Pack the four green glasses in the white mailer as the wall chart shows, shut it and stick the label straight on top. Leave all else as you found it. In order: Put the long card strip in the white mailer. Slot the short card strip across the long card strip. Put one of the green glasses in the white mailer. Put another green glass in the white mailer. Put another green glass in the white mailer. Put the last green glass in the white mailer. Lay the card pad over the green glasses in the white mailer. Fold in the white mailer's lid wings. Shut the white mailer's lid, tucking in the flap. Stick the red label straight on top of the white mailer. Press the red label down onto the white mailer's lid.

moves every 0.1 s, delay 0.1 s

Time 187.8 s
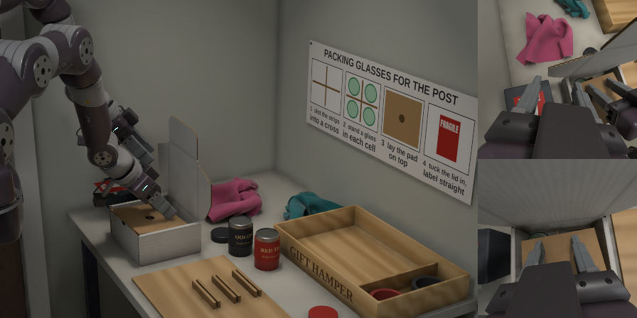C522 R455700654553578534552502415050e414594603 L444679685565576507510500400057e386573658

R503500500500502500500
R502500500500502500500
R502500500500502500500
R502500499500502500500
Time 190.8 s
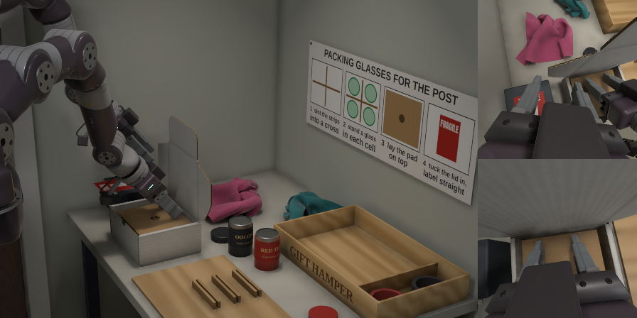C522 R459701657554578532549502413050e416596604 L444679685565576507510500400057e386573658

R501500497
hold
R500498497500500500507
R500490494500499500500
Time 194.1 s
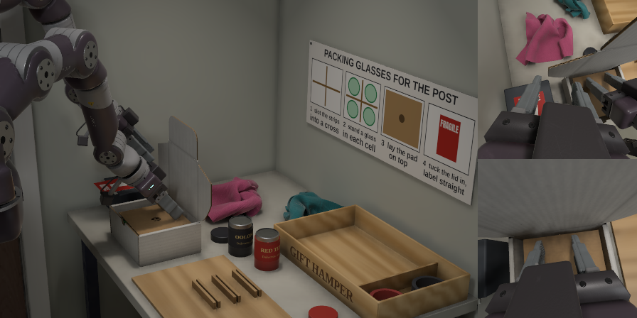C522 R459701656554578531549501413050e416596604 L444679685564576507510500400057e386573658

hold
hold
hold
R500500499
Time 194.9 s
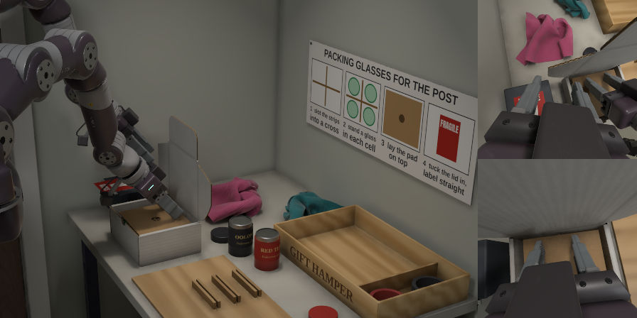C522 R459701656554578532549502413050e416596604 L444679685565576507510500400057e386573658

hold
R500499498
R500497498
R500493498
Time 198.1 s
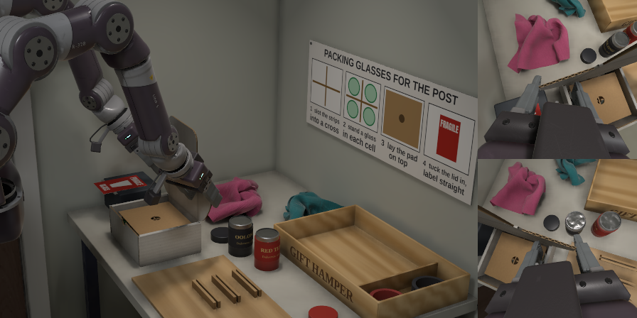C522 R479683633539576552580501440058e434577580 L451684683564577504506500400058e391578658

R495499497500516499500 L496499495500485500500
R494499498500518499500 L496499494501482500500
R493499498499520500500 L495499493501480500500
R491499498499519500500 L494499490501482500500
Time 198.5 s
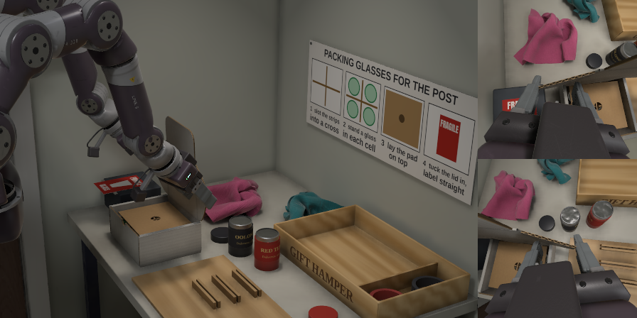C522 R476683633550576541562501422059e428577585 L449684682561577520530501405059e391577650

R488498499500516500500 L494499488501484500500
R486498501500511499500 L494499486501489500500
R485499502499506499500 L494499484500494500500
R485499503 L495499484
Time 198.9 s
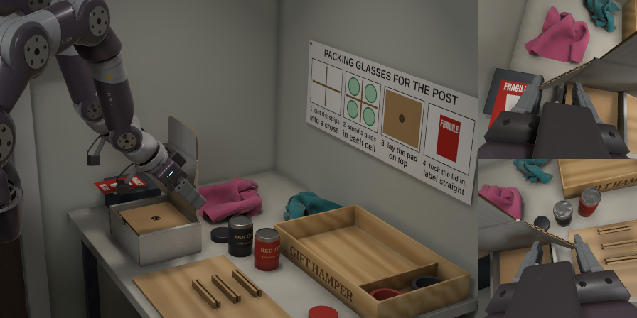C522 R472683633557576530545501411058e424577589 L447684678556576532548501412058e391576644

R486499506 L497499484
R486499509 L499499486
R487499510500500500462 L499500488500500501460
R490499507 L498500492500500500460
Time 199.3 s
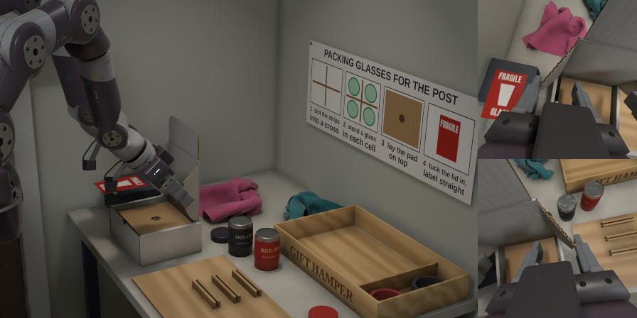C522 R466683636558576528543500410058e419576592 L446684672555576533550501414058e391575640

R494499501 L497499495500500500460
R496499498 L496499497
R496499497 L497499497
L497499497
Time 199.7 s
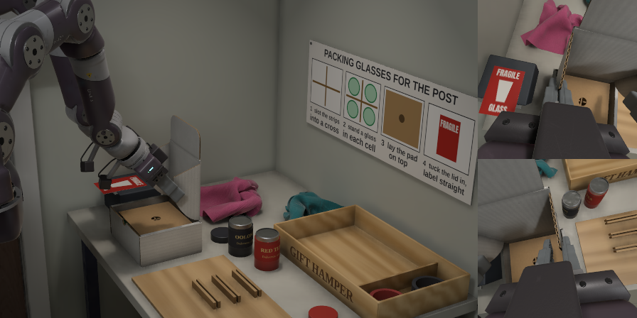C522 R463683637558576528543500410020e417576593 L445684670555577533550501414006e391575638

hold
hold
hold
R499500498502500498500 L499499498501500498500
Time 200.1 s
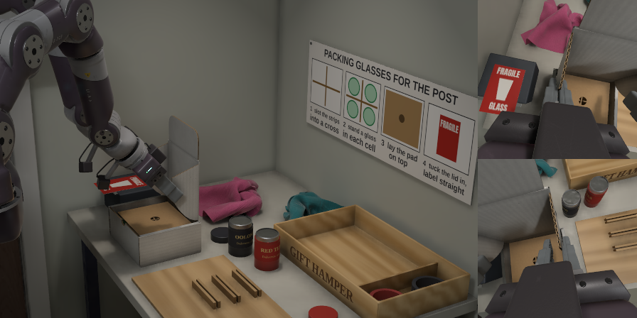C522 R462683637558576528543500410020e417576593 L444684670555577533550501414006e391575638

R497502497503500496500 L497501497503500495500
R495503496504500492500 L495503496505500492500
R493505496506500489500 L494505495506500489500
R492508496509500486500 L492508494508500486500
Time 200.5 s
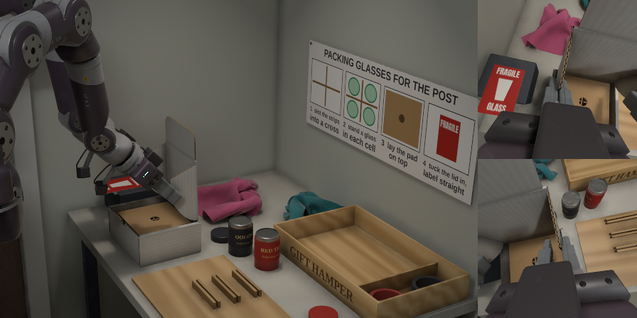C522 R461684636565569531543500410020e414581595 L443685669562569537551501414007e390579638

R491510496510500483500 L491510494510500484500
R492510496510500482500 L492511494510500483500
R493511496510499482500 L493512494510500483500
R494511496510499483500 L494513495509500484500
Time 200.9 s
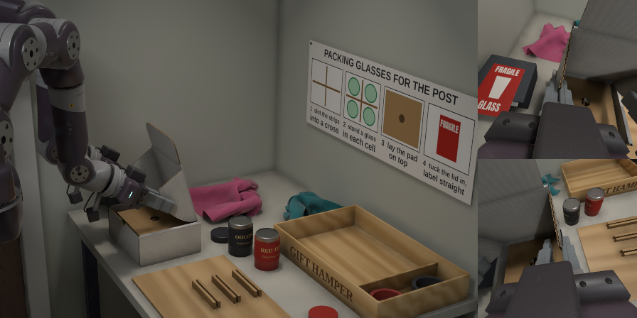C522 R458689635579546539543502410020e407597600 L439689667576546545551500414007e392596639

R495511496509500484500 L495512496509500485500
R496509497507500487500 L496510496508500487500
R495507496506500490500e496518502 L497508497506500490500e507532503
R490501491e491514504 L498505497e508517505
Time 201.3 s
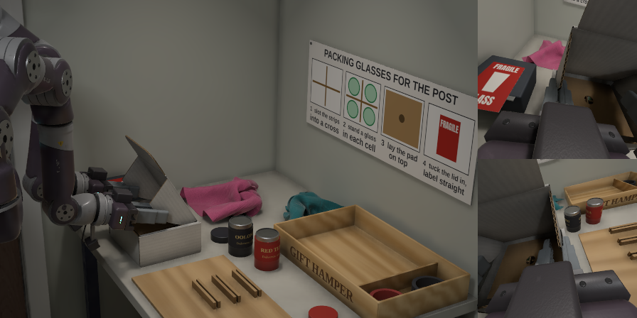C522 R456694633587524543544503410020e403613602 L437694666584523550551500414007e393614639

R484495485500499497500e486501501
R482485480496497498500
R483478476490494498500
R492469478478488496500
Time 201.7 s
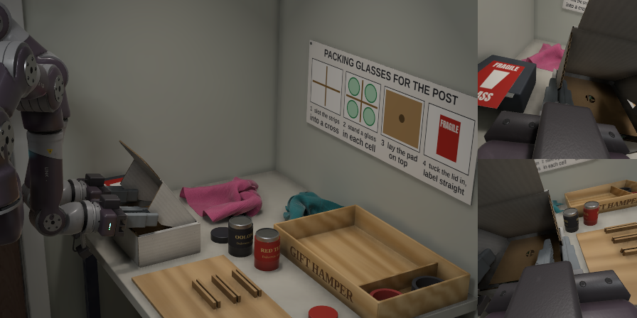C522 R449690627586521546547499412020e398607601 L437695666584520550551500414006e394615639

R501462481468482495500
R504459485463480494500
R504456491462480493538
R502452503461479493500
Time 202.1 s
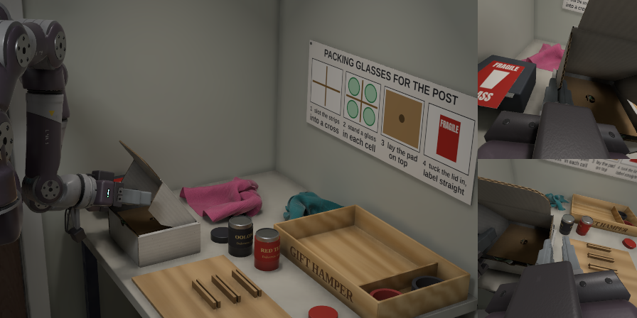C522 R448674620575540553567457439020e406578592 L437695665584520550551500414006e394615639

R501449514461479494500
R501453519465481494500
R501459521469483495500
R504470525471485496500
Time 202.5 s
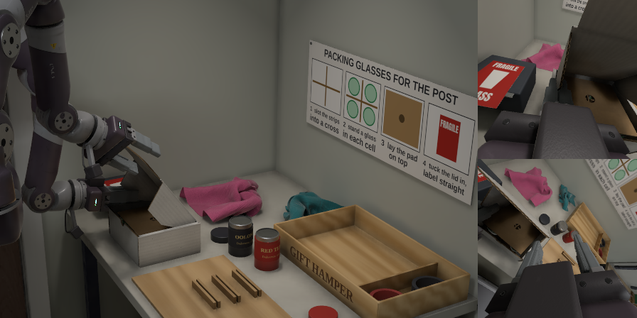C522 R449653626564562546572431492058e404551575 L437695665584520550551500414006e394615639

R511487532472485497500
R514502533477487497500
R511512523487492498500
R507514510494496499500
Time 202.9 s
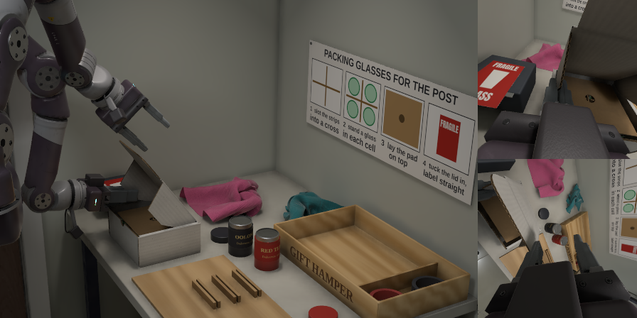C522 R454649640558574533567433532058e407553581 L437695665584520550551500414006e394615639

hold
R501501498
R500499498
hold
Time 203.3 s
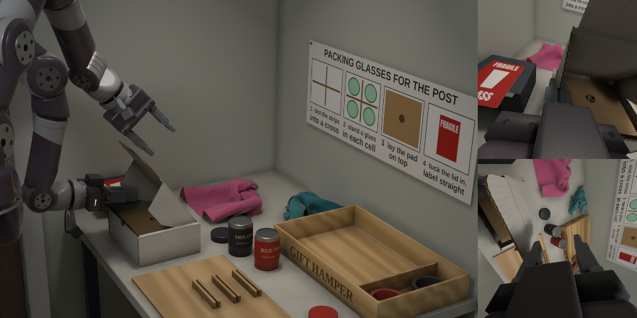C522 R455652642558575532566434536058e408554583 L437695665584520550551500414006e394615639

R498502498
R492508496501499500500
R487513493
R484515491
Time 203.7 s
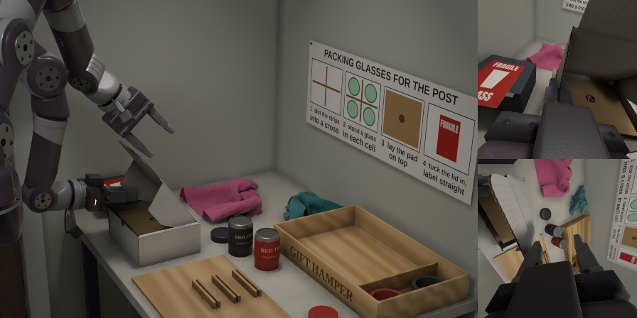C522 R453654641558575532566434536058e407555583 L437695665584521550551500414006e394615639

R484517491
R486520492
R490523493500499500500
R494525496
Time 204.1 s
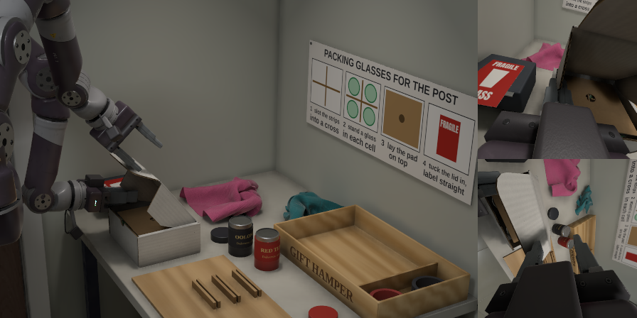C522 R447663638558575533566433536057e405560588 L437695665584521550551500414006e394615639

R499525499
R503522501
R503517501501500500500 L500498499500500500514
R502508500501500500500
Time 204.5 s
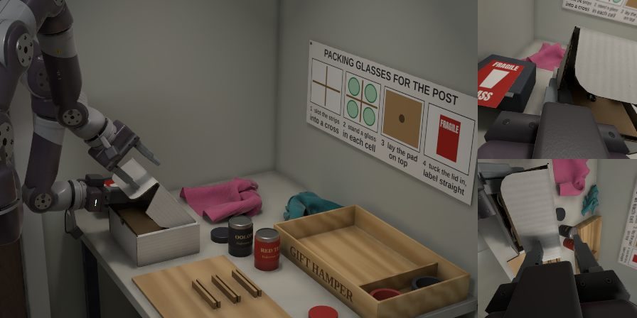C522 R447673638558574533565433536058e406567593 L437695666584520550551500414008e394615639

R501502499
hold
R501501499 L495500497499501501500
R500501499 L483499491496502503500
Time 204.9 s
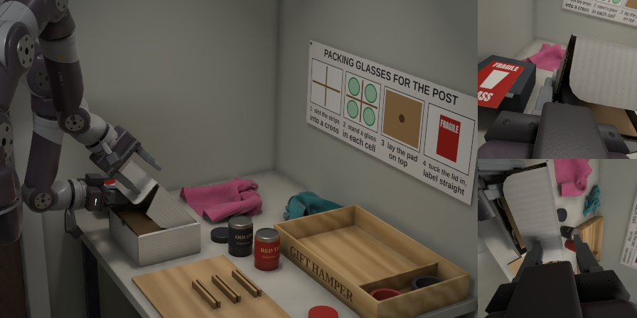C522 R447674638558574533565433536058e407567593 L437695665584521550551500414020e394615640

R499501498 L475499489493504505500
R498501498 L475500492490506507500
R499501498500500500488 L480501499487507510500
L491501509486508511500
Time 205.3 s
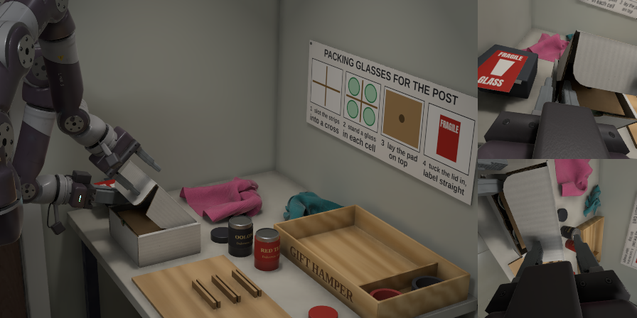C522 R446675638558574533565433536058e406568593 L427695662585534540545493411020e387606648

L498503513487508510500
L499507508492505506500
L499508503497502503500
L500504500
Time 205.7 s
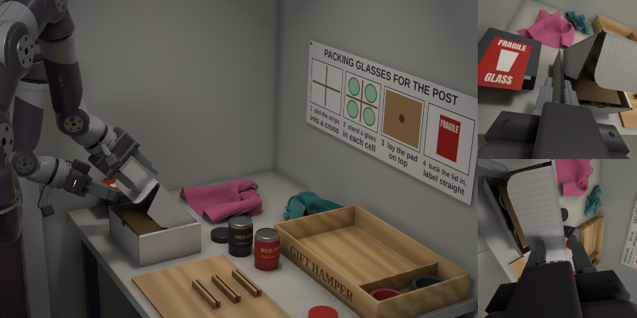C522 R446675638558575533565433536046e406568593 L425698667583549526538485409020e382601656

hold
hold
R500506498501500499500 L500501499
R499513496501501498500 L500502499
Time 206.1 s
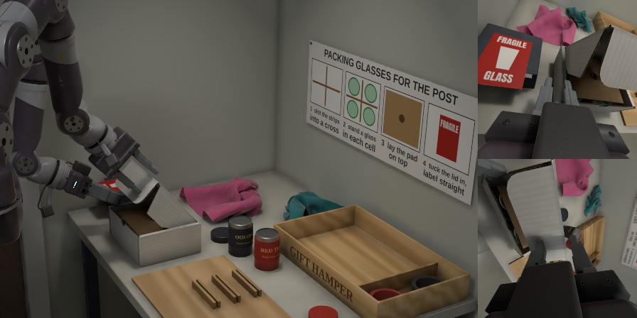C522 R446676638558574534565433535046e406568594 L425698667583550526538485409020e382601657

R499516495501501498500
R499517495 L500502498
R498517496501500498500
R498517497502500498500
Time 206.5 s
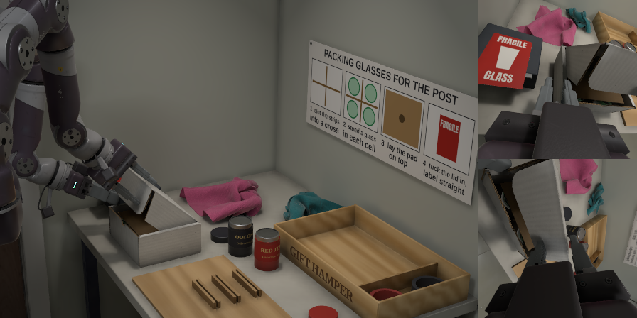C522 R445682637560573534564431534046e406573596 L425699667583549526538484409020e382602657

R497515498502500498500
R497514497501500498500
R498509498
hold
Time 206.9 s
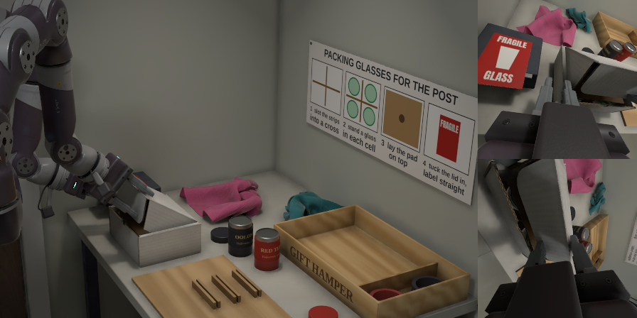C522 R444688636562570535562429532047e405580600 L425699667583549526538484409020e382602657

hold
hold
R499505498500499499500
R497509497
R497511497501500499500
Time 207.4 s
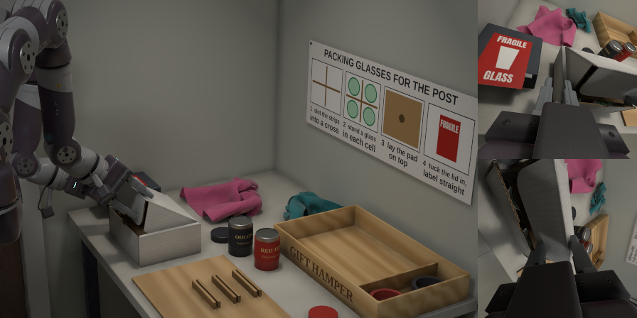C522 R443690635563569535561428533047e404582601 L425699667583549526538484409020e382602657

R498510498
R499505499498500503500
R500501499495500508500
R500499498493500511500
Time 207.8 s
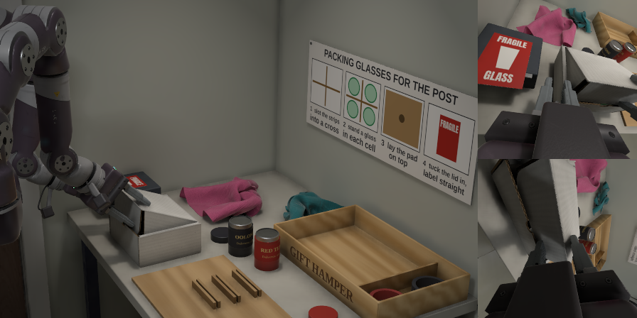C522 R442693635561572534563430534046e405583601 L425699667583549526538484409020e382602657

R499499497493500512500
R499501498496500508500
R498504498
R497507497499500501500
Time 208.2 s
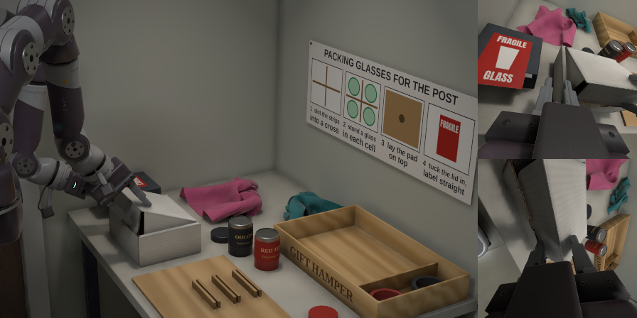C522 R442693634551581528572442538046e408580600 L425699667583550526538484409020e382602657

R497509497
R498506498
hold
hold
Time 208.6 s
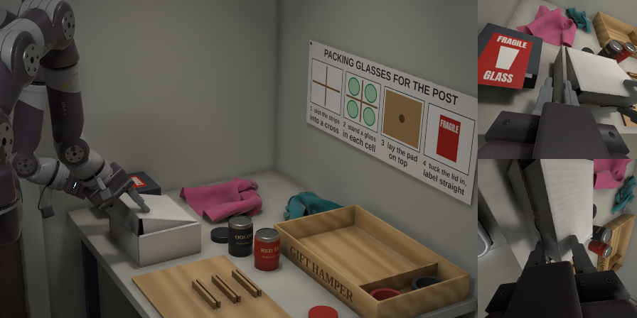C522 R441696634550582528572442539046e407582600 L425699667583549526538484409021e382602657

R498505498501499499514
R496510497502499497500 L500500499
R495512497503500495500 L497492501498498499500
R495513497504500495500 L493484503495493497530
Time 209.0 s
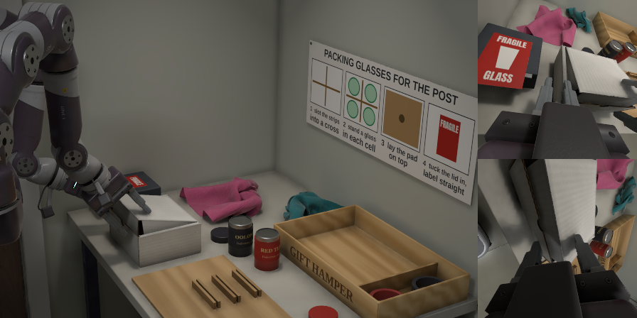C522 R440699633553580530570439538061e405586602 L425698667583550526539484409020e381600657

R496514497504500494500 L489484507488485493500
R498513497503500494500 L486489510482477488500
R500511498503500495500 L484492512478473486500
R500510499502499496500 L483493513477472485500
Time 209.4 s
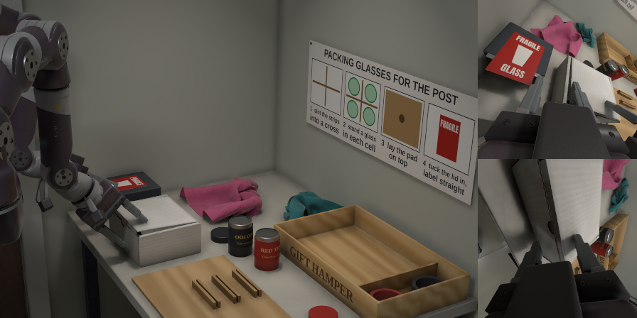C522 R439705633560573533564432534061e402595605 L420693671580546538557459428051e380598657

R500507499 L484495514478472485500
R500505499 L484498514478472486500
L487502514479474487500
L490505515481476488500
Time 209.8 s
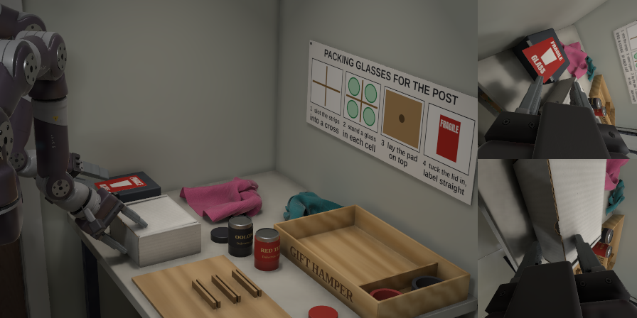C522 R439707633562570535562429533062e402598605 L413691678571546554565428475051e381597656

L492508515482477489500
L493508513483479489500
L494507509487484492500
L496504506491488495500
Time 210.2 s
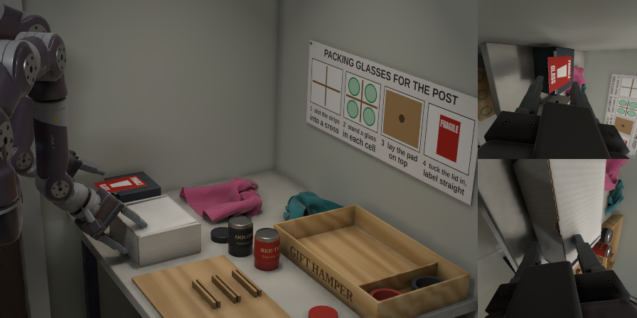C522 R439707633562570535561428533062e401598606 L410695684560551562553417516051e383598656

L498502503495493497500
hold
hold
hold
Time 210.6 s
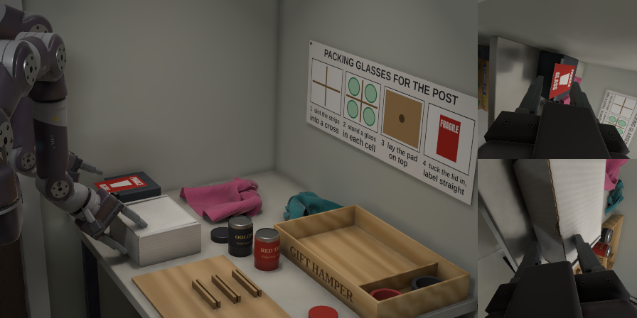C522 R439707633562570535561428533062e401598606 L409696685556553564548416526051e383598656

R500490497 L507500503501501500500
R503477493499500502532 L513501507501502499500
R515469481 L514503507
R527469467500501502500 L510504504500500500460
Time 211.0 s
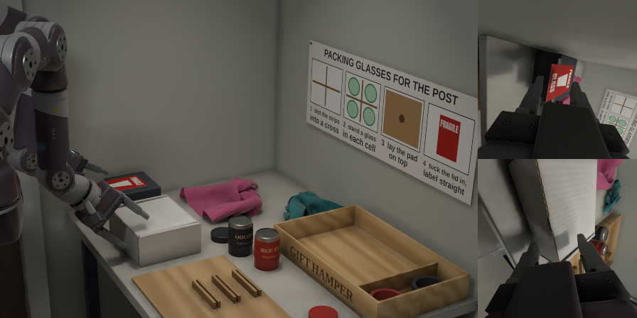C522 R442699629561571535562430534094e405589602 L413697688558552563548416525051e385599656

R535471458500501502500 L506502500500500500460
R539473454499501502500 L502500499500500500460
R540474455499501502500 L501499499500500500487
R538475458499501502500 L499501499
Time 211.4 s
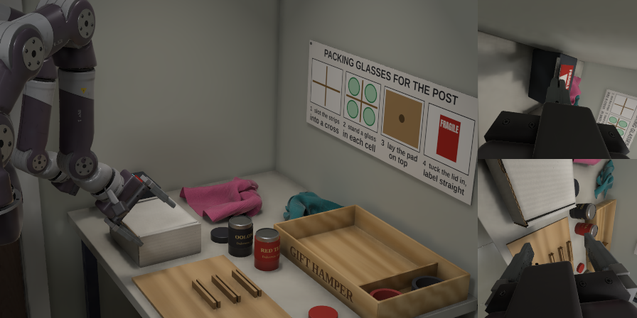C522 R458687611559573534565432534094e422576589 L415697689558551563547416525000e386599656

R530480466
R520487476500500501500
R510493487
hold
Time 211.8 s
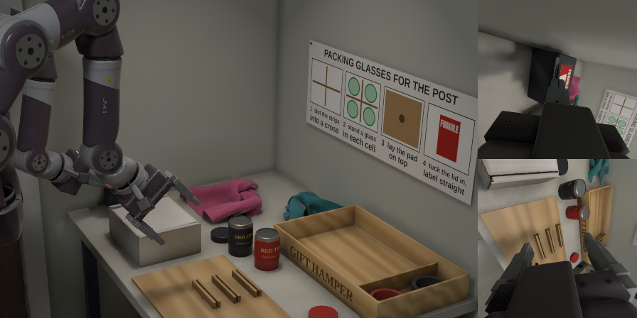C522 R467681599557575534566434534094e431569577 L415697689558551564547415525000e386600656

hold
hold
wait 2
R500500500
Re502500505
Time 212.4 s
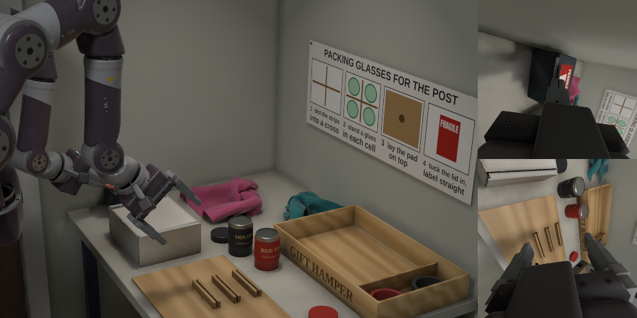C522 R468681599558575533566433534094e431569577 L415697689558551564547415525000e386600656

hold
R499499500
hold
L499500499
